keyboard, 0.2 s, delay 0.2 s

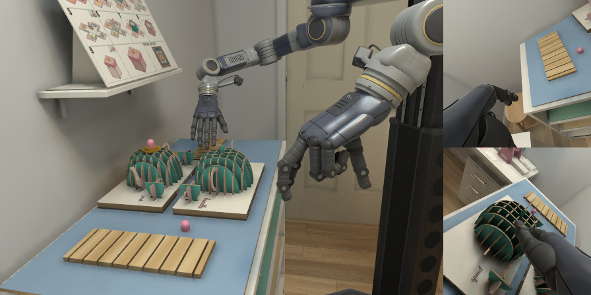R -42 314 1021, 2 100 2, -8 2 -100, 23, tips 58 101 76, 24 136 106, 4 143 112, -17 136 106, -40 118 91. L 137 213 436, 0 100 1, 100 0 10, 96, tips 15 12 123, 24 -105 125, 6 -106 126, -10 -40 66, -21 -39 60. Base. Camera 436, -2 32 95, 100 6 0

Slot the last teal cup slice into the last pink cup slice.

R> x23 thumb -18 -19 -6 index 1 -13 -3 middle 1 -7 -16 ring 2 -14 -31 little 6 -24 -33
